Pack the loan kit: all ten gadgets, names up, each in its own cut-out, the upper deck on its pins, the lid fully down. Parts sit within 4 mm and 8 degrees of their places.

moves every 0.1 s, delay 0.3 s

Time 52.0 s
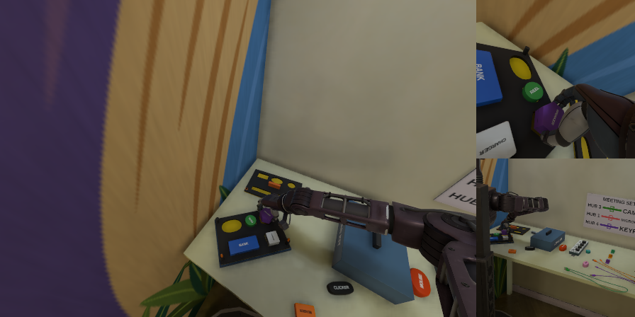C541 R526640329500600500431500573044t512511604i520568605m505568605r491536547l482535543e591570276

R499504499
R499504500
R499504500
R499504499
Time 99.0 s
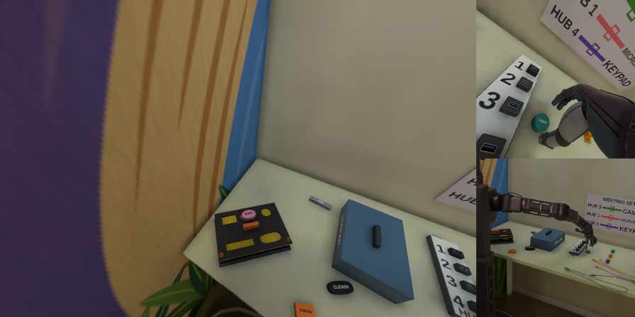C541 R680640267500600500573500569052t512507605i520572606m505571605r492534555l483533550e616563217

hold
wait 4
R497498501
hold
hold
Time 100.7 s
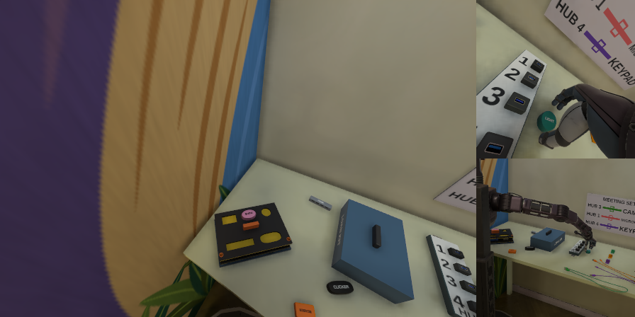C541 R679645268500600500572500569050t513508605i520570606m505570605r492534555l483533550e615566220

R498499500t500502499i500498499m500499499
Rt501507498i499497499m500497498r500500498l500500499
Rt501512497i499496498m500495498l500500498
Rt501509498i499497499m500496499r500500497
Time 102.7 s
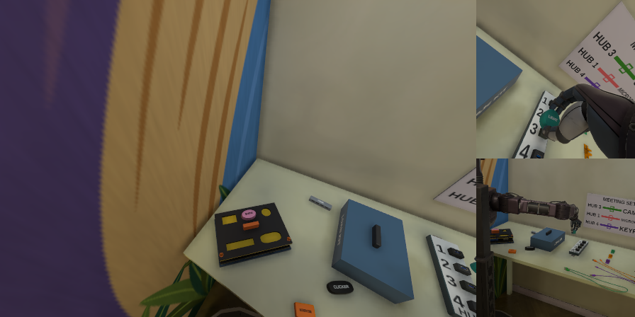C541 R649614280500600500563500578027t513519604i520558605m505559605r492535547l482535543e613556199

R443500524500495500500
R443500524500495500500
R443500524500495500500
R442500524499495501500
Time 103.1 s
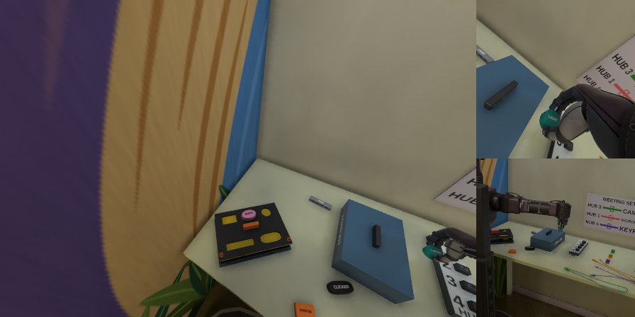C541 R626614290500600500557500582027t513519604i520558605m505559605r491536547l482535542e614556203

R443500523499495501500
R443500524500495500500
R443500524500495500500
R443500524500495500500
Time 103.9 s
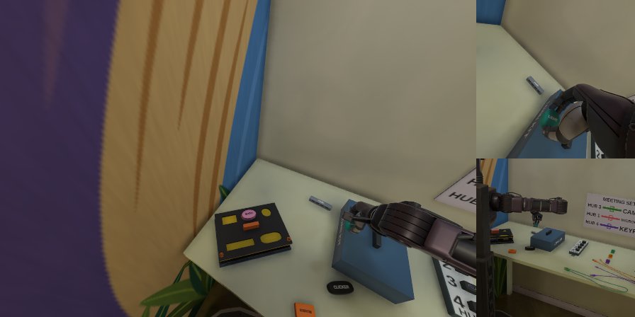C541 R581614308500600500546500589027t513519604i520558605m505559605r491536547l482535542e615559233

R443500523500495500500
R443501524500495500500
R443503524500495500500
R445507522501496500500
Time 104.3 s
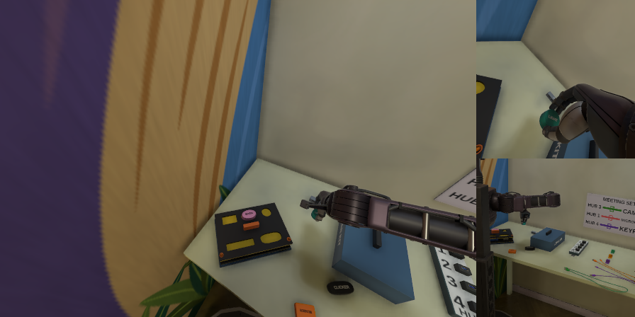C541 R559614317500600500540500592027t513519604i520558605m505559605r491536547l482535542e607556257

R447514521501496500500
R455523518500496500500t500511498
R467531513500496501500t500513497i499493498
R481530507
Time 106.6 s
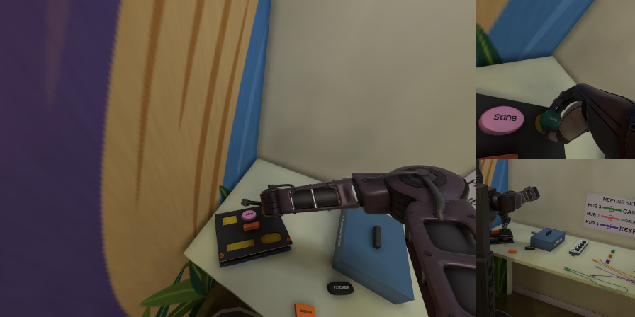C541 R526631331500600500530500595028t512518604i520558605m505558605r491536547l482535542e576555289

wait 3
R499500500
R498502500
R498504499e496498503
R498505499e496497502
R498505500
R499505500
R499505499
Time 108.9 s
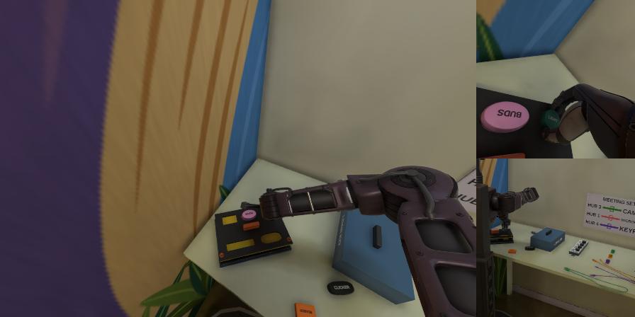C541 R525635331500600500530500595032t512515604i520560605m505561605r491536547l482535542e574556289

R501495500r500500504l501499504
R505487501r500500504
R516484504500502500500t500501500i500499500m500499500
R531487508500505500500r500500502e520488488
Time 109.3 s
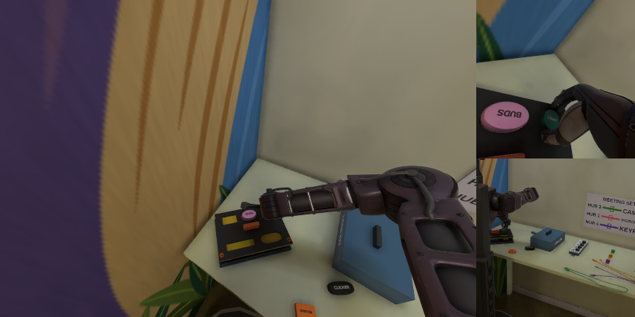C541 R525635331500600500530500595040t512513604i520565605m505566605r491534551l482533546e574556289

R545492512500507500500l500500501e525490484
R552496514500508500500e526493482
R554498514500508500500e523495483
R554499514500509500500
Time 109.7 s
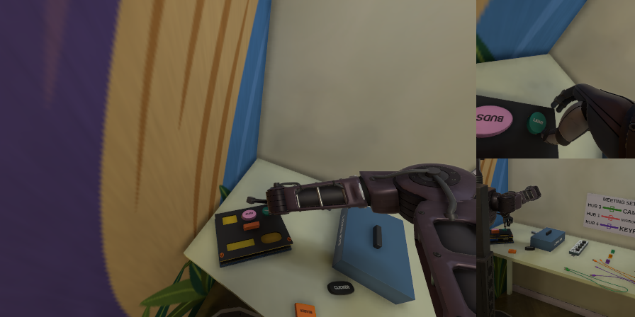C541 R532630333500600500533500594039t513513604i520565605m505565605r492534555l482532549e579552287

R554498514501509499500
R555500514501509499500
R554503514500508500500e516509485
R554506515500508500500e513514488
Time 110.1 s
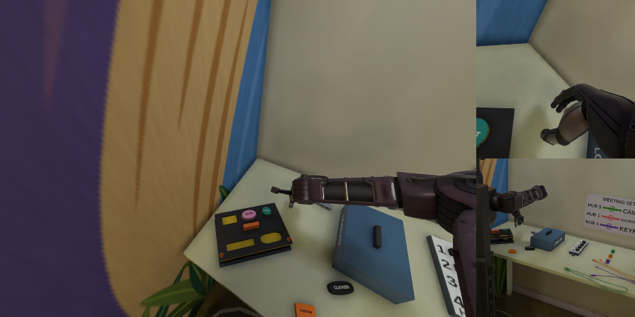C541 R553629339499600500543501590039t513513604i520565605m505565605r492534556l482532550e588551280

R549512513500508500500e507515493
R542519511500507499500e501515498
R529522507
R515519504501502499500
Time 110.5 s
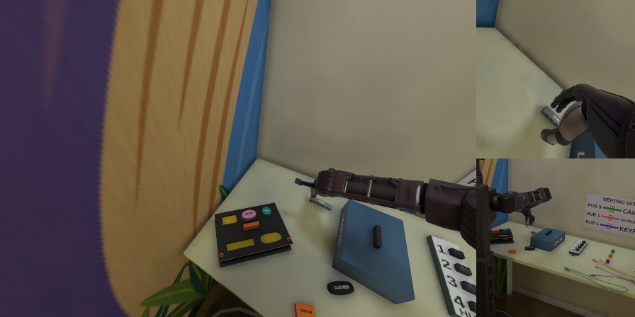C541 R575630345499600500553501585039t513513604i520565605m505565605r492534556l482532550e595554274

R505514501
R501508500
R499504500
hold
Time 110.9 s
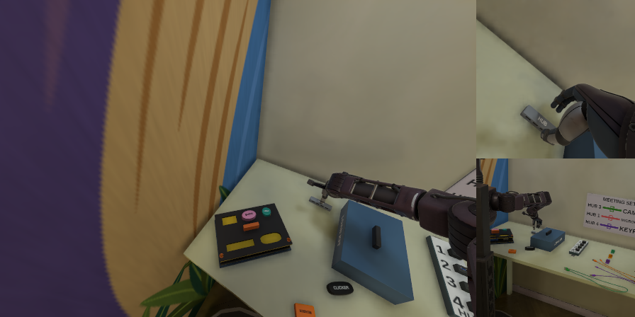C541 R588639348500600499559501581039t513513604i520565605m505565605r492534556l482532550e594560274

hold
R499499499
hold
hold
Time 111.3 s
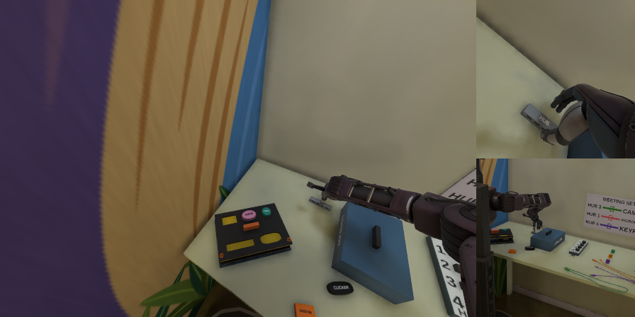C541 R588642349500600500559500581039t513513604i520565605m505565605r492534556l482532550e594562274

hold
R499504500
R499508500
R498512500
R498512500t500506500i500495500m500495500
R499510500t500512500i500488500m500489500
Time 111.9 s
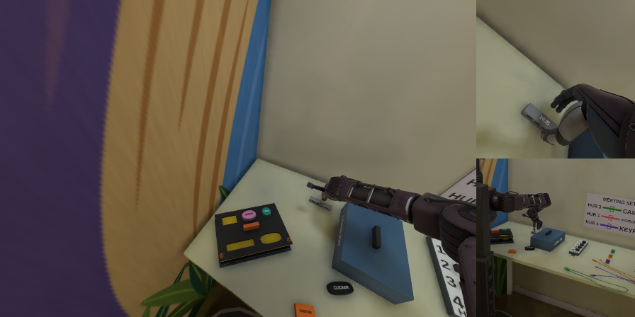C541 R589643349500600500559500581039t513513604i520565605m505565605r492534556l482532550e594562275

R499508499t500512500i500488500m500489500
Rt500511500i500490500m500489500
Rt500502499i500499499m500499499r500500499
Rt501507498i499498499m500499499r500500498l501501498
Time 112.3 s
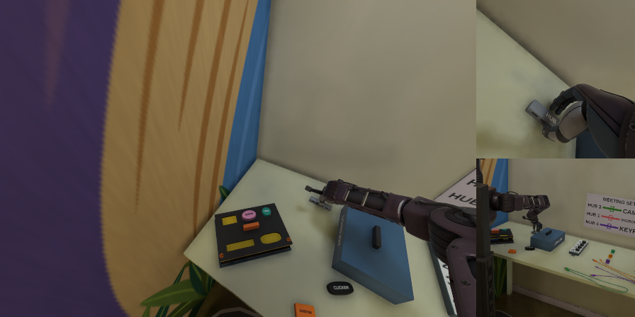C541 R588647349500600500559500581023t513521605i520557605m505557605r492534556l482532550e592566275

Rt501511496i499496498m500497498r500500497
Rl501500498
Rt501511497i499493498m500494498r500500498l500500498
Rt501510497r500500498l500500498
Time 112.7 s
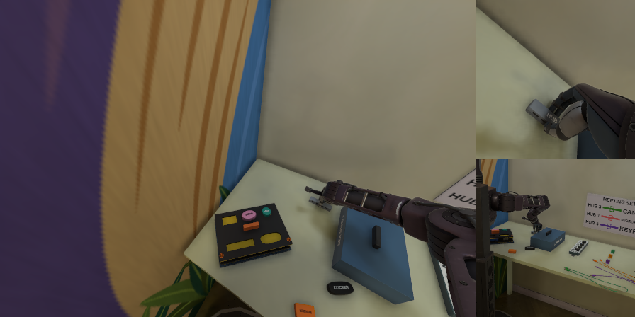C541 R588648349500600500559500581017t513524604i520554605m505554605r492534554l482533549e592567275

R499496500r500500498l500500498
R499489500r500500498l500500498
R499480500e505484497
R499472499t501511497r500500498l500501498
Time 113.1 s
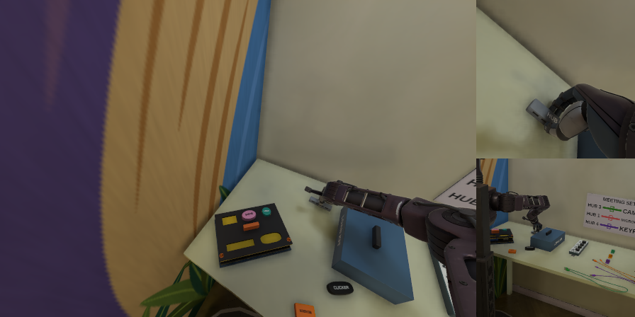C541 R588648349500600500559500581016t513525604i520554605m505554605r492534552l482533547e592567275

R499471499
R499474499
R499482499i499495499r500501499l500501499
hold
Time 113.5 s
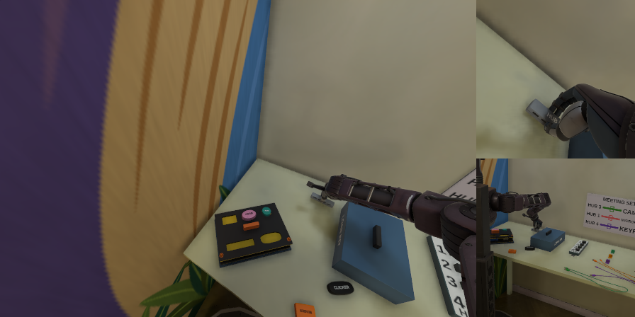C541 R588639349500600500559500581016t513525604i520553605m505554605r492534549l482534544e594561275

hold
R499499500
Ri500494498r500501499
B499500500
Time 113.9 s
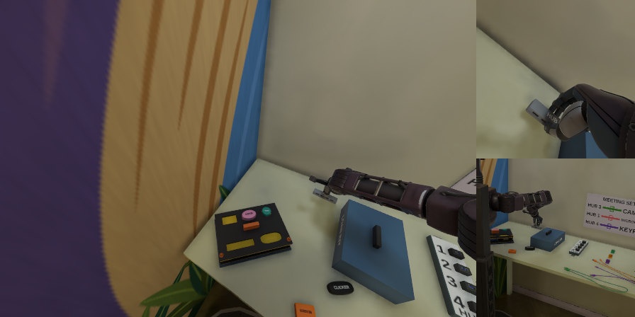C541 R588634349500600500559500581017t513525604i519554605m505554605r492535548l482535543e595557273

B490502500
B476506501
B465508501
R496495495 B463508501
B473506500
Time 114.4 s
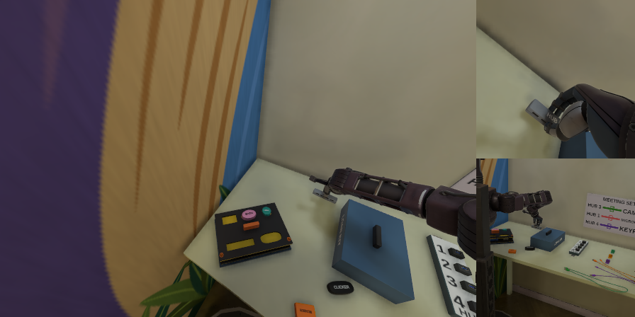C541 R588634348500600500559500581016t513525604i520553605m505554605r492536547l482535543e595557272

B488503500
hold
hold
hold
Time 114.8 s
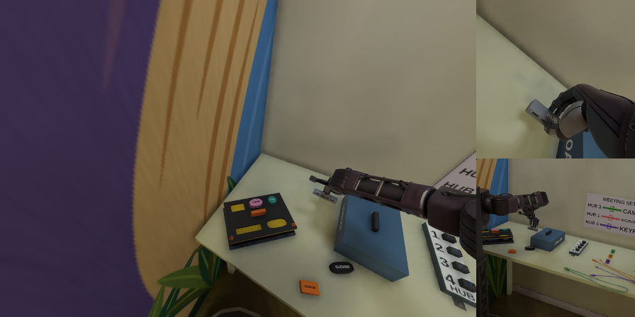C540 R589632349500600501559499581016t513524604i520553605m505554605r492536547l482535543e597557275

R498497498500500500500
hold
hold
hold
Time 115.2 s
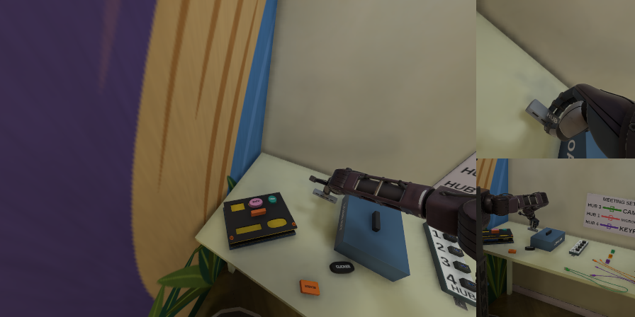C541 R588634348500600500559500581016t513525604i520553605m505554605r492536547l482535543e595557273

R496490498500497500500
R490481496500494500500
R479475491500491500500
R467477486500489500500
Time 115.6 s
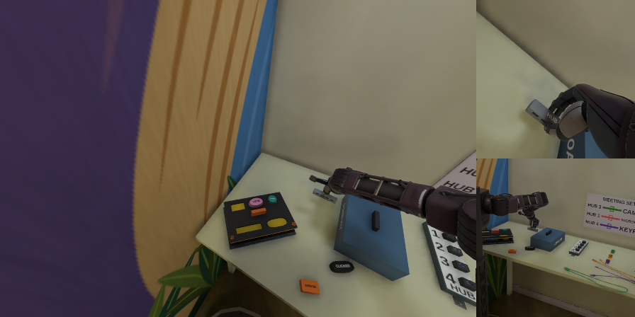C541 R588634349500600500559500581016t513525604i520553605m505554605r492536547l482535543e595557273

R456482481500486500500
R448487479500485500500e500488499
R445492477500484500500e497492503
R444496477500484500500e494493506
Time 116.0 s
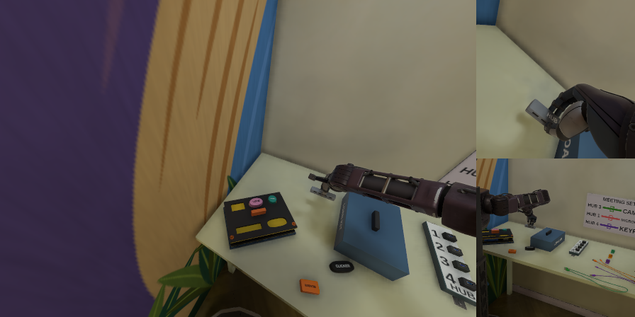C541 R581626346500600500550500587016t513525604i520553605m505554605r492536547l482535543e598552271

R445499477499484500500
R445500477499484500500
R445499477500484500500
R444500477500484500500
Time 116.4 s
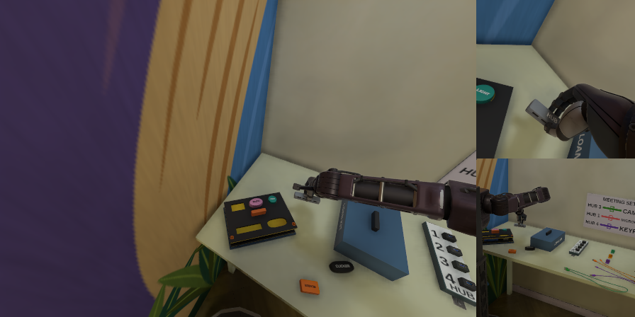C541 R561622337500600501530499595016t513525604i520553605m505554605r492536547l482535543e597549271

R444500477500484500500e480502519
R445501477499485500500e476501521
R445504477499485501500e475503521
R447507478500485501500
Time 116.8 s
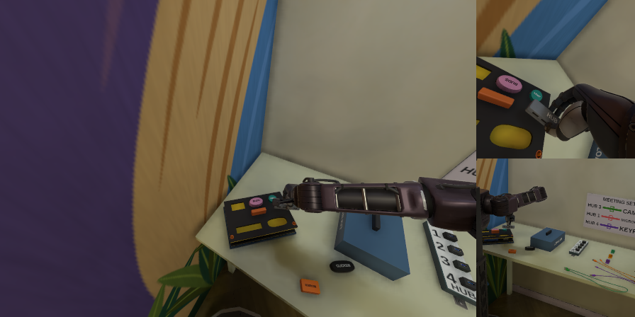C541 R539621328500600500509500600016t513525604i520553605m505554605r492536547l482535543e592549277

R455512481500488500500
R465516486500491500500
R478516492
R491514496
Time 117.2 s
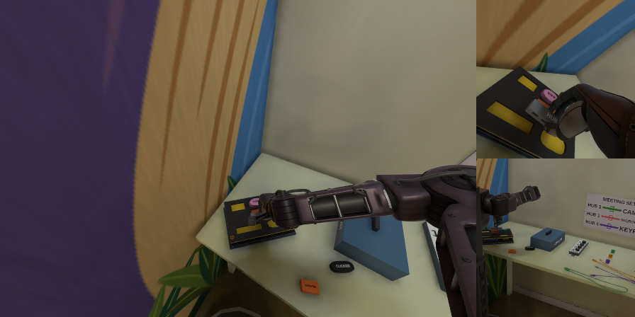C541 R518624319500600500488500599016t513525604i520553605m505554605r492536547l482535543e582551285

R498509498
R499505499
R499502500
hold
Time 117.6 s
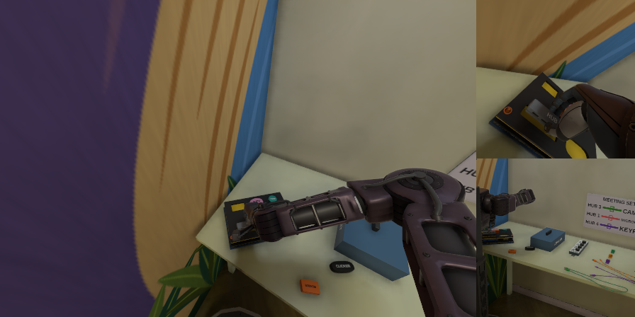C541 R509630315500600500480500598016t513525604i520553605m505554605r492536547l482535543e576558289

hold
hold
hold
R499501499
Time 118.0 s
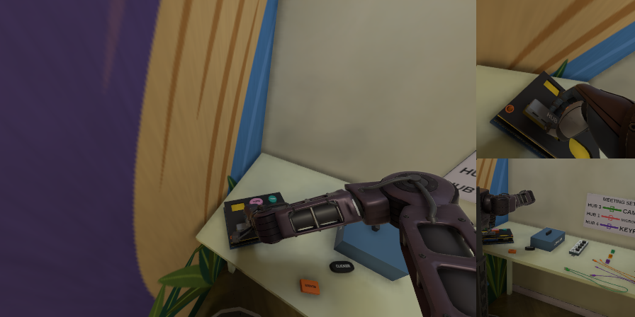C541 R508631315500600500480500598016t513525604i520553605m505554605r492536547l482535543e575559289

R499502500
R499504500t502511497
R499505500
R499506499e497503501
R499505499e498501501
R499505499
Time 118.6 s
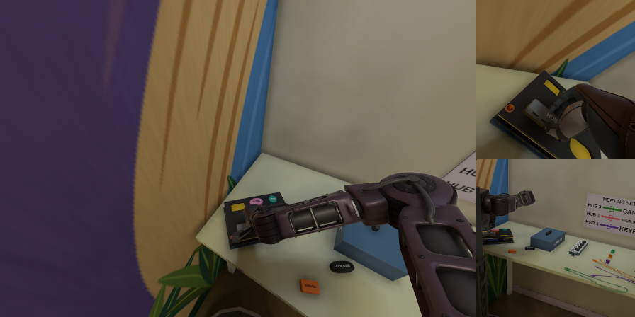C541 R508632315500600500480500598016t513524604i520553605m505554605r492536547l482535543e575560289

R499505500
R499504499
hold
hold
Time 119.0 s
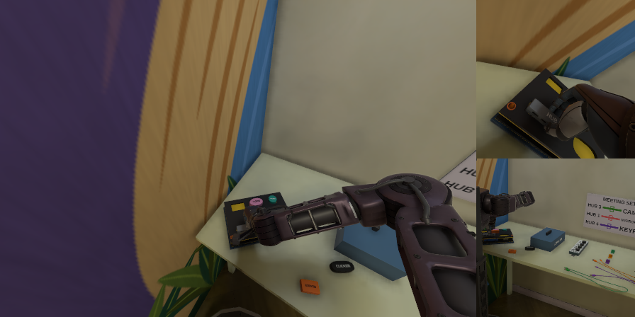C541 R509634315500600500480500598016t513524604i520553605m505554605r492536547l482535543e575561289

hold
R499500500t501506499i499497499m500497499
Rt501500500i500500501m500499500
Rt500498500i500502500m500502500
Rt500496500i500504500m500504500
